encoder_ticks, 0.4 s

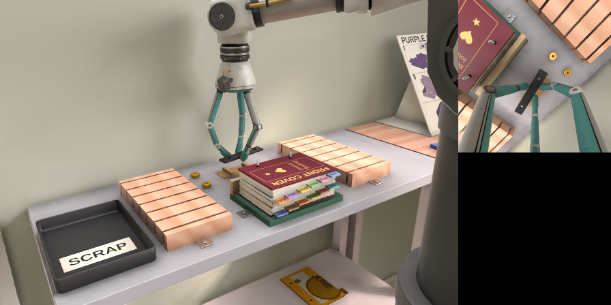R joints 50 28 -71 78 56 -81 33, 608 -172 832, 0 0 -100, 97 23 0, 22, tips 0 -19 199, 14 9 199, -14 9 199. Torso joints 532. Base. Camera -93 255 1144, 81 -47 -35, -51 -86 -2
2613,2368,1241,2931,2684,1129,2426,22,0,-19,199,14,9,199,-14,9,199,532,0,0,2048

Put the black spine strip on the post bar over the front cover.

2570,2460,1288,3156,2675,1035,2631,8,0,-13,198,9,6,197,-10,5,197,532,0,0,2048
